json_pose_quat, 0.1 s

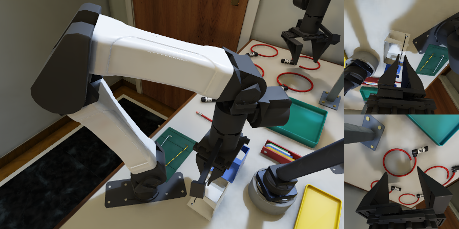R 398 -297 915, -6 -1 -100, -2 100 -1, 75. L 19 164 884, 0 0 -100, 71 71 0, 13. Camera -213 281 1331, 70 -12 -70, -15 -99 1
{"right": {"position": [0.398, -0.297, 0.915], "rotation": [0.031, 0.011, -0.999, 0.006], "gripper": 0.075}, "left": {"position": [0.019, 0.164, 0.884], "rotation": [0.002, 0.382, 0.924, 0.001], "gripper": 0.013}}

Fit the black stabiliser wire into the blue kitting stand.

{"left": {"position": [0.019, 0.164, 0.877]}}
